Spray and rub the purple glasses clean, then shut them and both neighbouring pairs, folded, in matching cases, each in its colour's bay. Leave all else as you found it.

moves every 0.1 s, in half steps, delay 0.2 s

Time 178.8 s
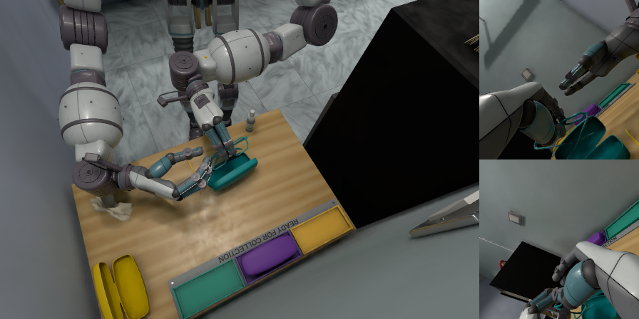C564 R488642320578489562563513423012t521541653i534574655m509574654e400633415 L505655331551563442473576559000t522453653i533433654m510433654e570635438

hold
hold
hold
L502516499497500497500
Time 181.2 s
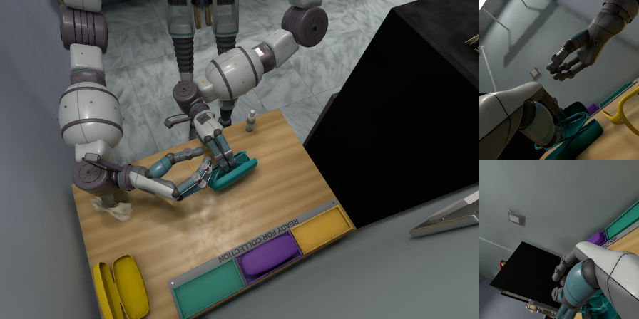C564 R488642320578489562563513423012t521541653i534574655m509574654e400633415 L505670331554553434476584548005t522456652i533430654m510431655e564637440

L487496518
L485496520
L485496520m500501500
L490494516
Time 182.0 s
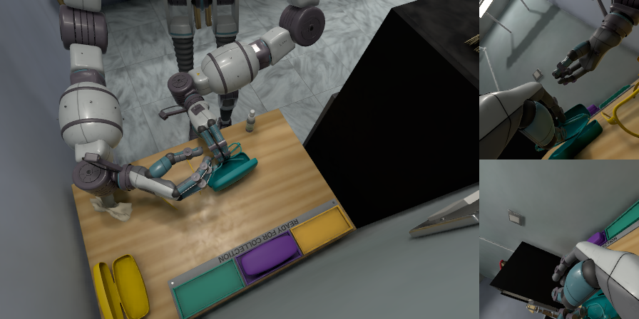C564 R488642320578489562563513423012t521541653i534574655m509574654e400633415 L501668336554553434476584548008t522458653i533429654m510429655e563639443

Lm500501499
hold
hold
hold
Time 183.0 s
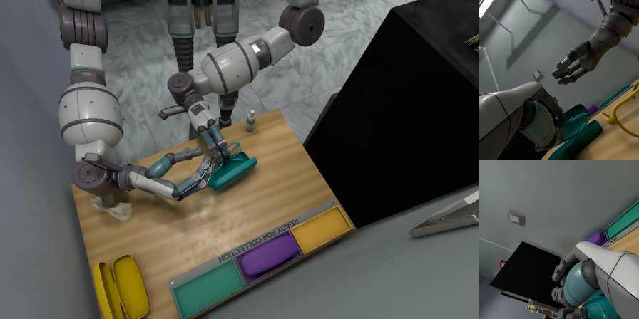C564 R488642320578489562563513423012t521541653i534574655m509574654e400633415 L502669335554553434476584548008t521458653i533430655m509429654e563638442

L512508483t500499500i500500499e502498493
L510506484t501494499i500501499m500503499e502496493
L508506491t500498500i500502500m500502500e502498496
Lt500497501m500504501
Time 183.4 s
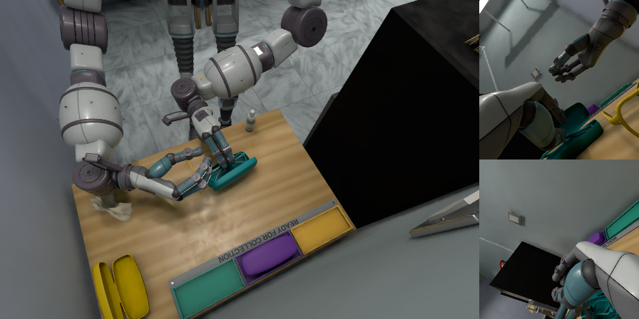C564 R488642320578489562563513423012t521541653i534574655m509574654e400633415 L504670331554553434476584548005t522457652i533433654m509430654e564638440

Lm500503501
Lt499497501m500504500
Rt501503500i496509500m497510500 Lt500495500
Ri496511500m497511500 Lt500495500
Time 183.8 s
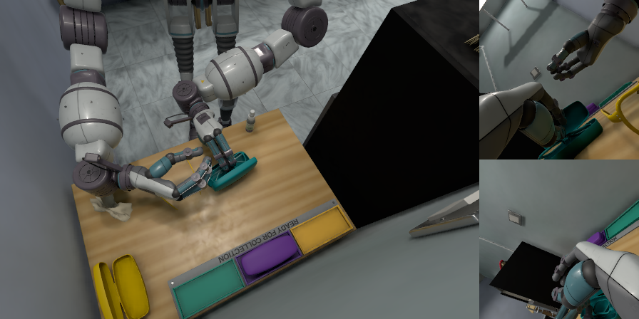C564 R488642320578489562563513423012t521541653i534574655m509574654e400633415 L505670330554553434476584548000t522455653i533436654m509434655e564637440

Ri496521503m498516503 Lt500496499i500501500m500502499
Ri499520502m500520504 Lt500493497i499504499m500504498
Ri500521501m500520504 Lt501489496i499506498m499506498
Ri500519499m500519501 Lt501492498i499504499m499504499
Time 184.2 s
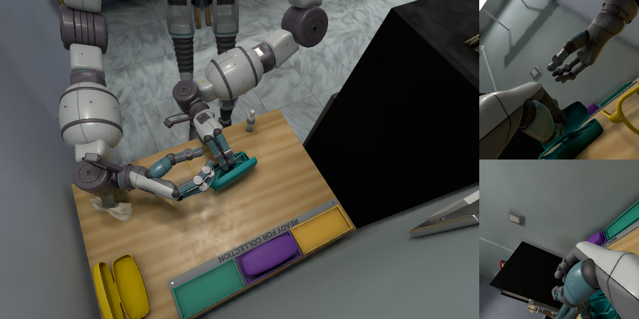C564 R488642320578489562563513423030t522544653i529596657m506594657e400633415 L505670330554553434476584548000t522450653i533436654m509436654e564637440

Ri500514499m500517499 Lt500499500i500501500m500501500
Ri500509499m500516498
Ri500506499m500516497 Lt500498499m500500499
Ri500505500m500513497
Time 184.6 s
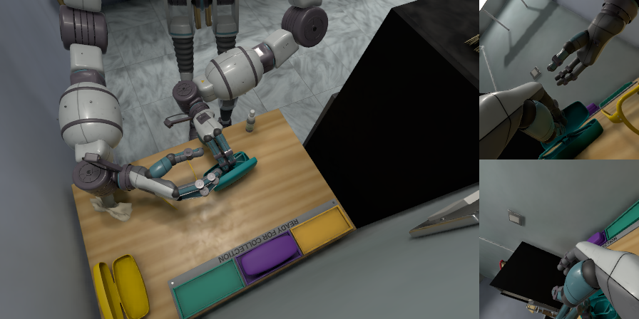C564 R488642320578489562563513423050t522544653i529615656m506615658e400633415 L505670330554553434476584548000t521450653i534437655m509437654e564637440

hold
Ri500504499 Lm500501500
Ri500507499
R500500500498500501500 L497498503
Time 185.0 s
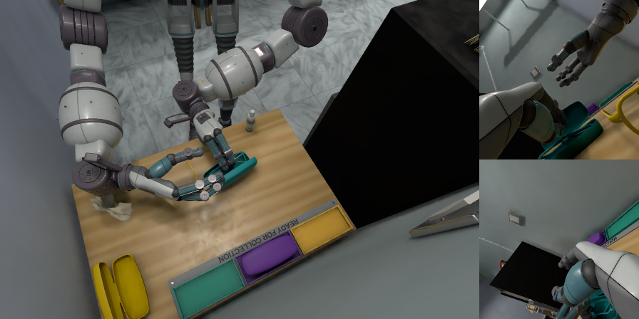C564 R488642320578489562563513423061t522544653i530621656m506630654e400633415 L505670330554553434476584548000t521450653i534437655m509436654e564637440

R503504503492500509500i500502500 L488490514
R508506507482500519500i500501500 L480480529
R514508512471502528500i500502499 L476468534
R518510513463502537500 L482458535501500502500
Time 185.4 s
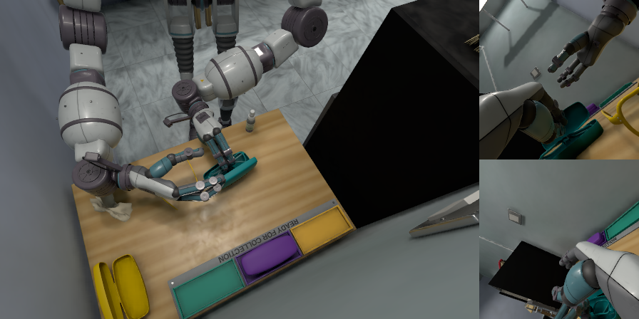C564 R489643320578495562562513423064t522544653i530628654m506630654e398633415 L503669332554553434476584548000t521450653i534437655m509437654e564638441

R517510515460502540500t500501500 L515446531504502505500e540492511
R520508515459502541500 L553440527508504509500e578480520
R523512515459502541500 L590450525514506514500e609468533
R524510517459502541500 L611464529519508518500e624458546
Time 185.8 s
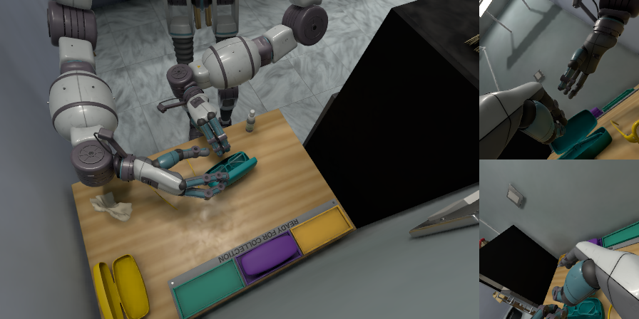C564 R492646323575532558559508419062t522545653i529624655m506631654e389630416 L503659339552556435475582550000t521450653i534437655m509437654e572637444

R522512518460502540500 L619474530518510519500e632446555
R522512518460502540500 L618480531518510519500e629434558
R522512518459502541500 L618486528519510521500e626422558
R523516520459502541500 L614490526519508518500e619414555
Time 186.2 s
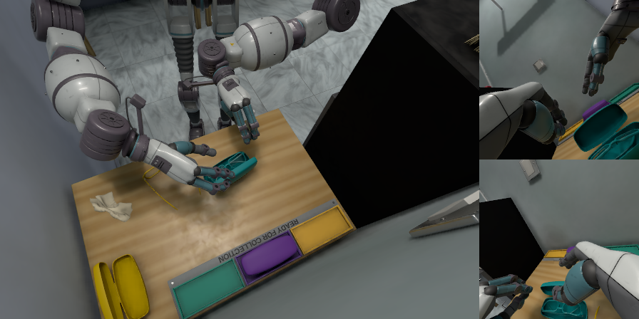C564 R497651326558571539556500417062t522545653i529624655m506631654e382628416 L529652347537572441468570564000t521450653i534437655m509437654e599625455

R525520521461502541500 L594496524517506515500e593424546
R526518520460502543500 L566496518510504510500e566440531
R526518520459502541500 L533500509505502506500
R523518520460502540500 L511500501
